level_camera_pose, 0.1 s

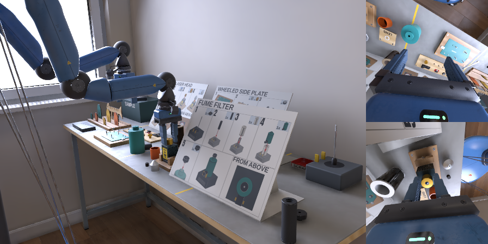R -72 344 1188, 0 100 0, -85 0 -52, 35. L -268 218 1439, 0 100 0, -76 0 65, 94. Base. Camera 1208, -1 23 97, 100 5 0
R482586547500600500415500448035 L433554610500600500424500565094 B500500500

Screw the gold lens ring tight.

R482586547500600500415500447016
